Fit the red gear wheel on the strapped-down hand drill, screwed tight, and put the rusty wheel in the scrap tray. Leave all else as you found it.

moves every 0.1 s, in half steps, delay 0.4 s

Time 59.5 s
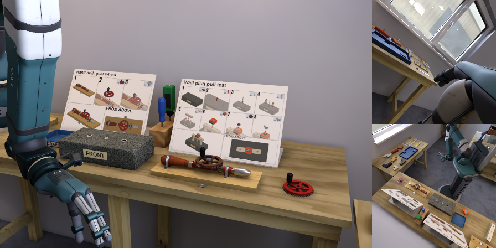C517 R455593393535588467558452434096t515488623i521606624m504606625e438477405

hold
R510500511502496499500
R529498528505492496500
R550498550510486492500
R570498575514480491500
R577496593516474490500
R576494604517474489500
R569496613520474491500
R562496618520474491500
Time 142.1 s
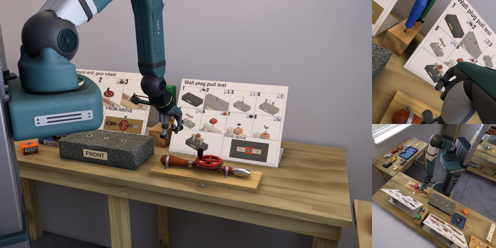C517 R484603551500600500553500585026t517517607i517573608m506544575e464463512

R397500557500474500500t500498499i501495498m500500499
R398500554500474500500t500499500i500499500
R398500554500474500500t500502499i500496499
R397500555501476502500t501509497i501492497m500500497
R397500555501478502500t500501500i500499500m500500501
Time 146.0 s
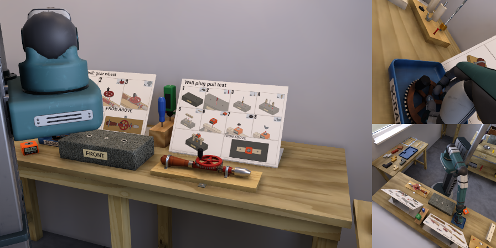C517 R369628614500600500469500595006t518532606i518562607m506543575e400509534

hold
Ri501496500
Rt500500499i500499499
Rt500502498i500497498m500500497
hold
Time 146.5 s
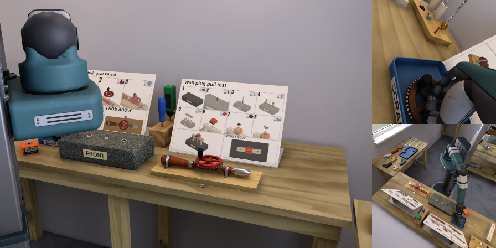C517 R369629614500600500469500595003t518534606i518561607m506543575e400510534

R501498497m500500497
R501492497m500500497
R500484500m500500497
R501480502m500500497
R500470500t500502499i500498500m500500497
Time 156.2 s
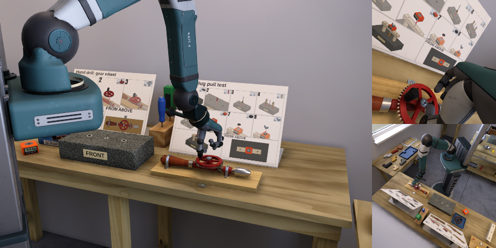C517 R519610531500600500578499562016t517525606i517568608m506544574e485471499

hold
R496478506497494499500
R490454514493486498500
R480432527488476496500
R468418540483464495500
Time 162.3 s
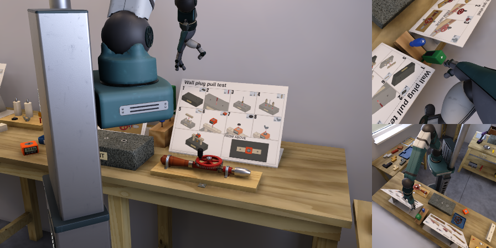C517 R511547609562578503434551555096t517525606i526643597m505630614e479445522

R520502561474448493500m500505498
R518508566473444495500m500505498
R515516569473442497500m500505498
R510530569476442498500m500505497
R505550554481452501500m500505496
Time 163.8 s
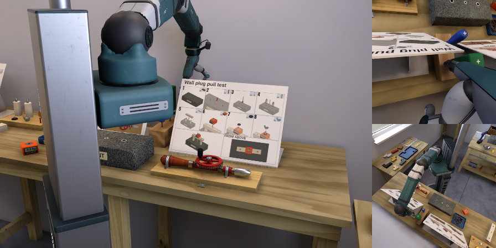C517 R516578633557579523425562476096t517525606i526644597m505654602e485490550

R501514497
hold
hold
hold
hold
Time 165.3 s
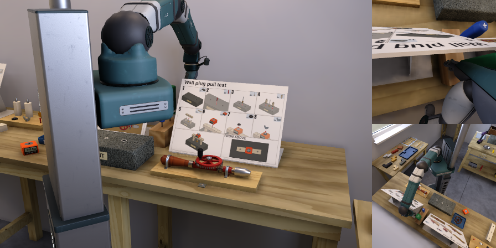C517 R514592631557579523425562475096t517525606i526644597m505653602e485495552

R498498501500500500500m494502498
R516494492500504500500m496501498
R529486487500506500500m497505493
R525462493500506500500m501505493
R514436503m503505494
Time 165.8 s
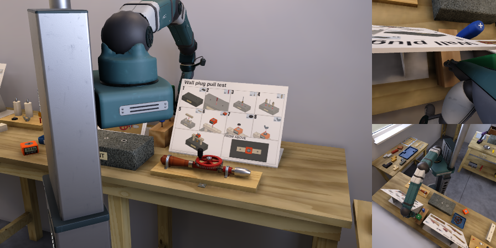C517 R510592633557579525426562473096t517525606i526644597m505653603e483497552

R505418509m503502498
R503412509m502500500
R503408509m501498502
R505404507
R504400501502504499500m500501499
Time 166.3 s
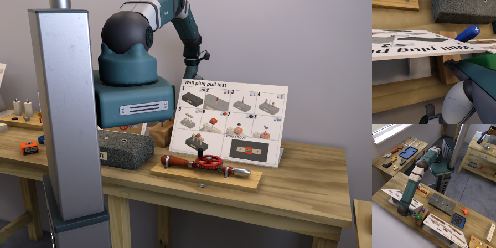C517 R515584632557579523425562475096t517525606i526644597m502656599e485492551

R503402490506512500500m500503496
R502428465515532499500m500503496
R500456441522552501500m500501499
R493476428526558501500m500501498
R487486430527558505500m500501498
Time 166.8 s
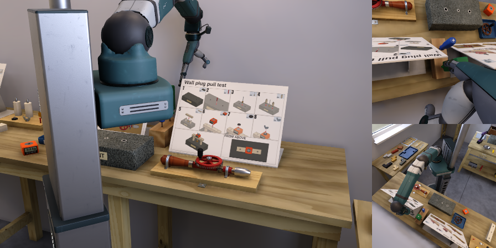C517 R516559634558578523425562477096t517525606i526644597m504653603e485481548

R482494434526556507500
R481500441524550508500m500503496
R484502457520538508500
R488502473513526506500m500503496
R491502486506514504500
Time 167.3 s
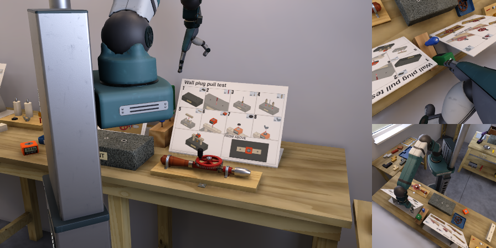C517 R515547619565575511425561523096t517525606i526644597m504654602e482454531

hold
hold
hold
Rt501500500
Rt501498504i499495506m500499500
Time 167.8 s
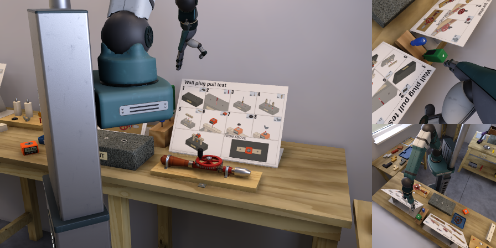C517 R512547608563578503434551556096t517525606i526644597m504654601e479444521

Rt502490512i498489512m500489510
Rt498477517i496474522m500474519
Rt496468513i496472520m500461519
Rt496473502m500464511
Rt498485497i498485507
Rt500493498
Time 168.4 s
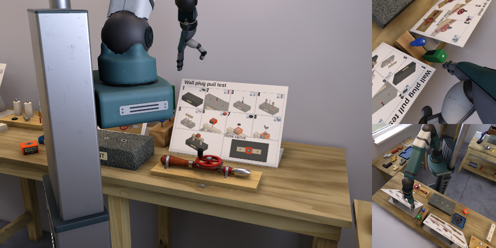C517 R511547608563578503434551555096t519519615i525637605m504647610e479444521

hold
Ri500498501
R500498500503504501500t500512502i500486502m500490501
R499496503506516504500t500517502i500483502m500487501
R496496506510530511500t500515501m500487501
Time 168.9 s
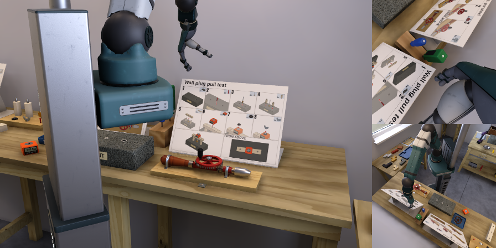C517 R511547608563578503434551555096t515489623i521607623m504607625e479444521

R493494511517546517500t500510500i500490500m500489500
R491492512521558522500t500509500i500490500m500489500
R491490512522562526500t500504500i500497500m500489500
R491490512523562528500t500504500i500497500m500495500
R491490512524562530500i500498500m500496500
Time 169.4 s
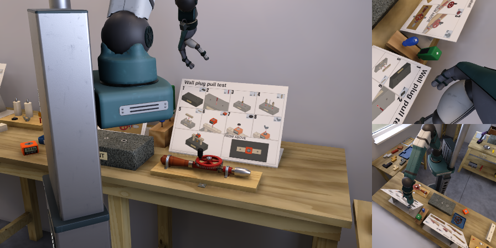C517 R511546609558581498442543569073t515504625i521590626m504594626e479444520

R491490510524562532500t500502500
R490492508527560533500t500503499m500497499
R492494507529558534500t500499500m500500499
R492496507530558536500t500501500
R491500505531556538500
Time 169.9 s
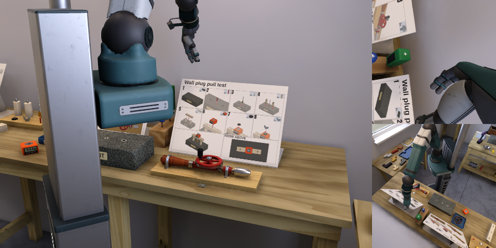C517 R508545612534593490479518596057t515510625i521583626m505583626e479442518

R491502505533552537500t500501500
R492502503533550539500
R492506503536548540500
R491508503537546542500
R491508503537542544500
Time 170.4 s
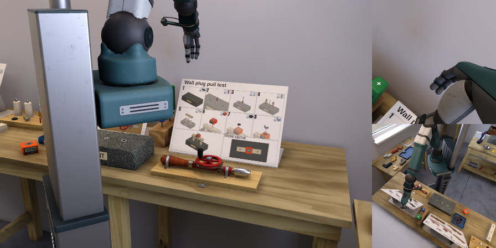C517 R504544615497599510537491592054t515512625i521581626m505582625e478440515

R491510503538540546500
R491510503536536546500
R491510503533530543500
R492508503526520531500
R494506502516512520500
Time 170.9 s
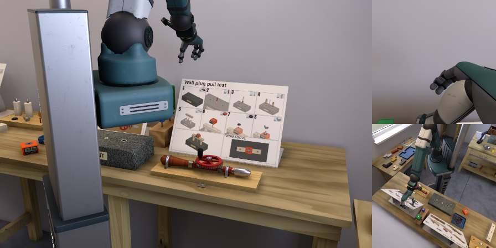C517 R501544617472582550576487563054t515512625i521581626m505582625e478440515

R498500501508506510500
hold
hold
hold
B499500497
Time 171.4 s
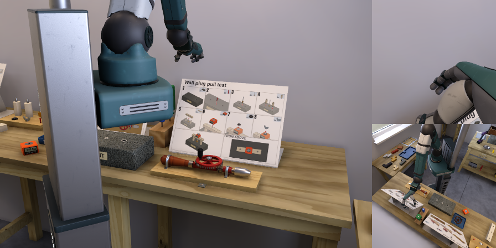C517 R498546619464558573590500545054t515512625i521581626m505582625e479444520

B496500489
B492500478
R499500498 B488500468
B485501459
R502500499 B482501450
B479501443
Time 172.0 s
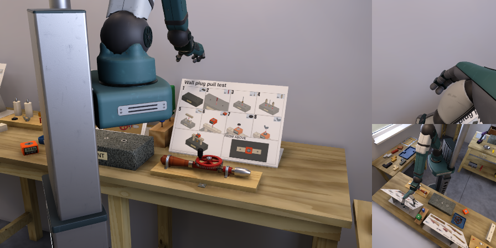C517 R501545617465557574591500542054t515512625i521581626m505582625e479444520

B477501437
R499500498 B475502430
B473502425
R501500497 B472502424
B471502421
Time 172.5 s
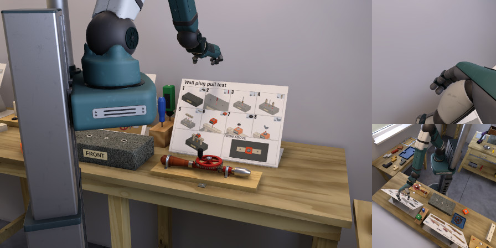C517 R519546603479558579597500525054t515512625i521581626m505582625e480444511

B471502420
B471502421
B472502423
B473502426
B475502432
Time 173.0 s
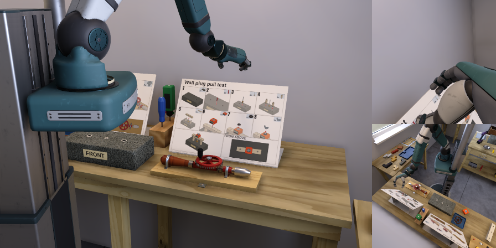C517 R541546572503558582600500496054t515512625i521581626m505582625e478444497

B477502438
B479501445
R500500500 B482501453
B485501460
B489501469
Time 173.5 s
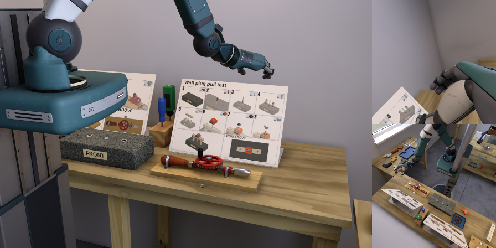C517 R554545539526558578595500469054t515512625i521581626m505582625e472444483

R503500501 B493501479
R501500502 B496501489
B497501497
B492500502
B483500504
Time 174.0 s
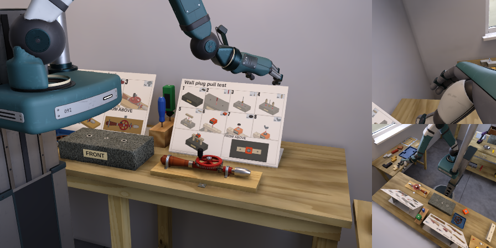C517 R556545519537557573589500455054t515512625i521581626m505582625e466444476

B473500505
B465500507
B458500510
B452500511
B445500511
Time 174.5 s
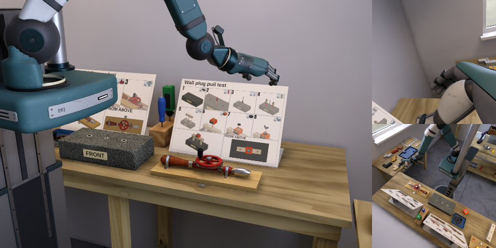C517 R552546521538557573589500454054t515512625i521581626m505582625e462444478

R498498501 B440499512
B436499513
B432499512
B431499511
B431499512
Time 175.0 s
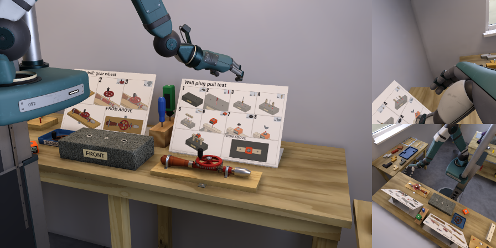C517 R528546537536557574590500456054t515512625i521581626m505582625e441444490

B431499512
B432499511
B435499510
B439499509
B443499509
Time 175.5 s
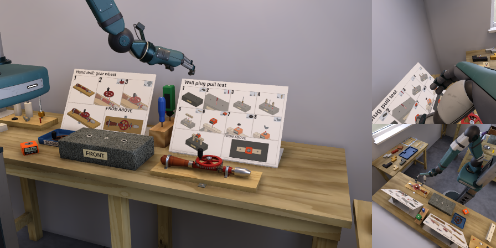C517 R491545560532557575592500461054t515512625i521581626m505582625e407444509

B449500508
B456500506
B463500506
B471500506
B480500504
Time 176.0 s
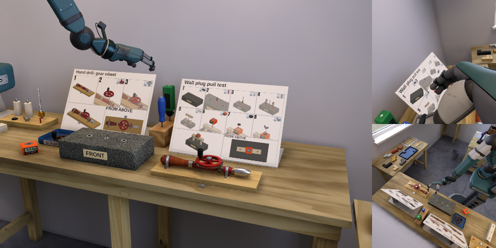C517 R457545579529557576593500464054t515512625i521581626m505582625e375444525

B488500502
hold
hold
hold
hold
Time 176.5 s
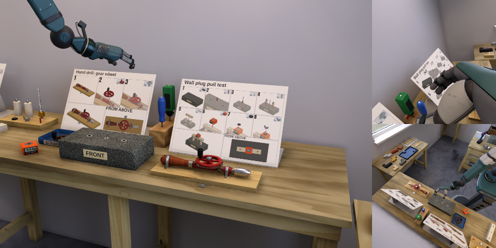C517 R440545588528557577594500466054t515512625i521581626m505582625e357444533

hold
R514510510 B500500500
R532524523500498500500
R548538538
R560546548500498500500
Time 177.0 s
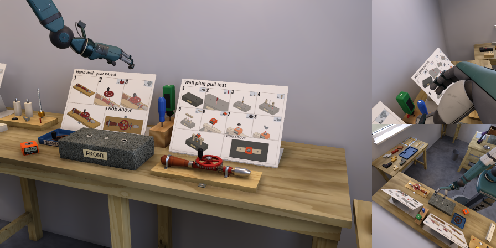C517 R440545588528557577594500466054t515512625i521581626m505582625e356444534

R565550551500498500500
R568554552500498500500
R570554553
R570552551502498499500
R567550548
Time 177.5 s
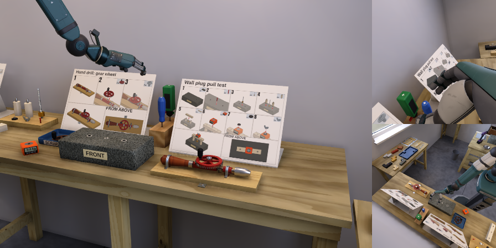C517 R452554598526558577595500468054t515512625i521581626m505582625e364453539

R561546544
R548536533
R533522520499500498500
R518510508
hold
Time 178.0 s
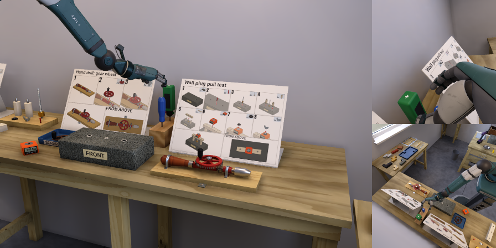C517 R470569612524558578595501470054t515512625i521581626m505582625e376474548

hold
hold
R503510509500500500500
R508522523500498500500
R513534536500496500500
R514538539500496500500
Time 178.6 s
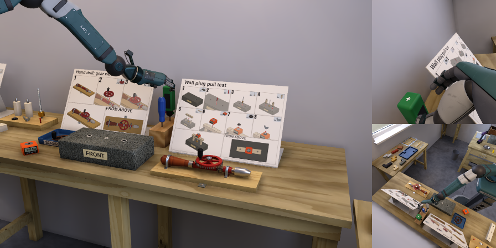C517 R476573617524557578595500470054t515512625i521581626m505582625e380485550

R514534538
R512528534500498500500
R511522526500498500500
R509516520
R506508511
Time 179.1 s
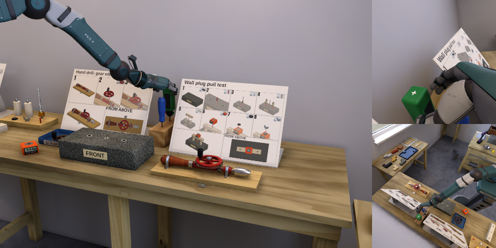C517 R478580623522558579596500473054t515512625i521581626m505582625e381495553

hold
R499500498
hold
R500500500500500500500t500505500i500495500m500496501
hold
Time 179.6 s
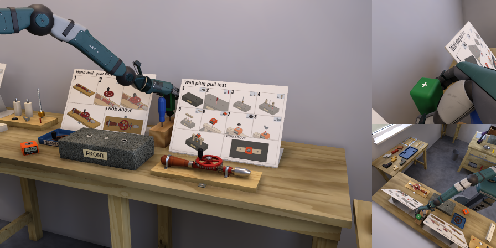C517 R481585630521558579597500474054t515512625i521581626m505582625e382506556

Ri500495500m500495501
Rt500504500i500494500m500495500
Rt500504500i500493500m500494500
Rt500504500i500498500m500494500
Rt500504499i500499499m500494499
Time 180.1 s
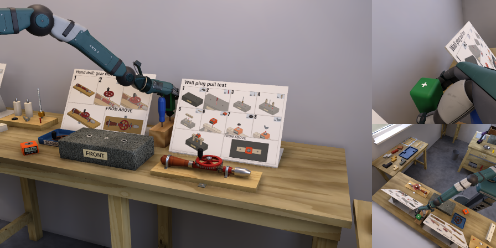C517 R481585630521558579597500474047t515516625i521577626m505578626e382506556

Rt500507499i500493499m500497499
Rt501519495i500484496m500494497
Rt502530491i499476494m500489496
R497496499t503533489i499476492m500488496
R497478499t503533489i499475492m500488496
R500456500
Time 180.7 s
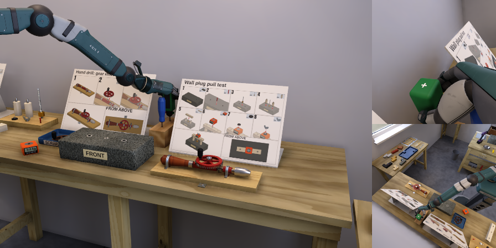C517 R481585630521558579597500474038t515520624i521573626m505573626e382506556

R500430500
R496414499m500488496
R496400499
R495396498
R493394492
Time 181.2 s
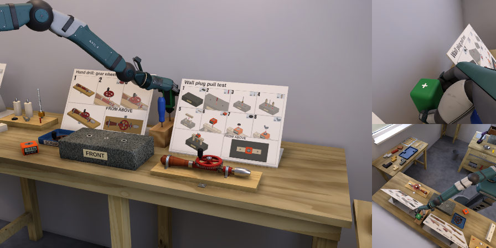C517 R481581630521558579597501474036t514521624i521572625m504573625e381502555

R490392484
R486394473500502500500
R484402461500504500500
R481424437500506500500
R482450415500508500500
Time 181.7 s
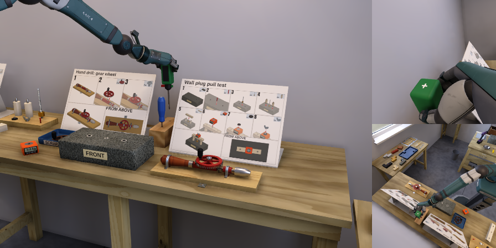C517 R480553629521557579597500474036t514521624i521572625m504573625e377482553

R487478400500512500500
R496498395500514500500t506533489
R514512397498514501500
R531518399499516503500
R548524404501516502500
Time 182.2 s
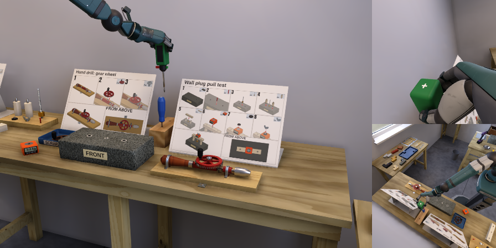C517 R475533613526557578595500468036t514521624i521572625m504573625e369460544

R556526407501516502500
R561526412500516500500
R563526411500516500500
R563526411501516502500
R563526411503516501500
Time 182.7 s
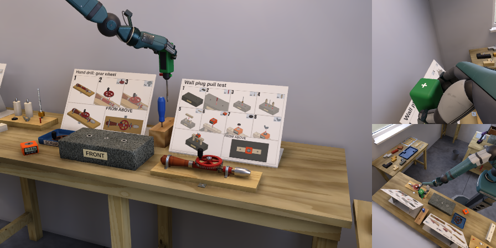C517 R483537586536557573589501455036t515521624i521572625m504572625e370456534

R563526411502516499500
R563526409500514500500
R558530409500514500500
R552534409500514500500
R542540412500514500500
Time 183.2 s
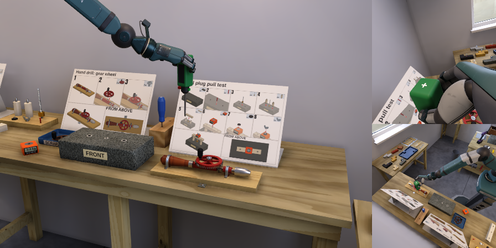C517 R500545562546557568582502442036t515521624i521572625m504572625e380465527

R534542419500512500500
R524536436499510498500
R514524457499506498500
R505510479
R501500491
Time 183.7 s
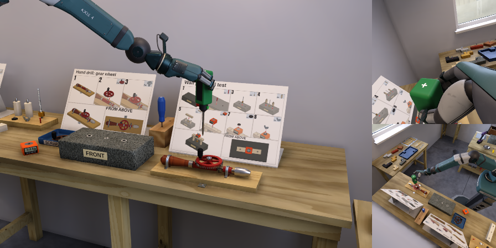C517 R514555539554558562574503432036t516521624i521572625m504572625e388479518

hold
hold
R499514498t503533489
R501530496
R502534495502502499500
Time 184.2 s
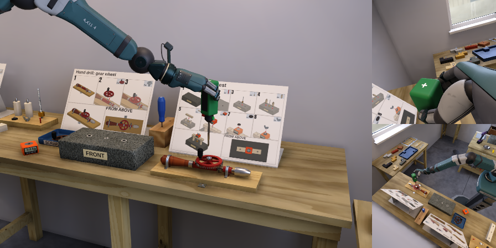C517 R517560531556557559571502430036t516521624i521572625m504572625e391485515

R502528495
R499516498
hold
hold
hold
